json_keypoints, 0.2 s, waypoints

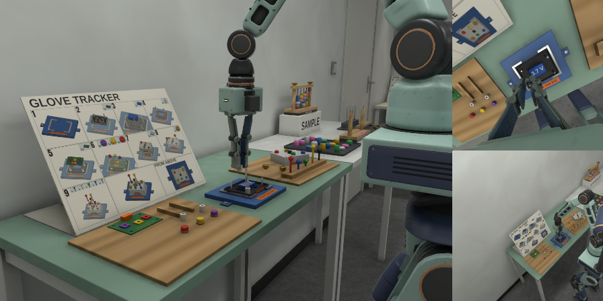R 428 19 918, 0 0 -100, -28 -96 0, 12. Base. Camera -53 812 1147, 54 -82 -22, -83 -55 1
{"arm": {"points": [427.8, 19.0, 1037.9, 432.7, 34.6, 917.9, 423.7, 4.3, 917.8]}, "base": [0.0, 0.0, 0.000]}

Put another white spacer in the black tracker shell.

{"arm": {"points": [441.5, -27.1, 1037.5, 445.2, -17.7, 917.5, 439.5, -36.9, 917.5]}, "base": [0.0, -0.1, 0.000]}
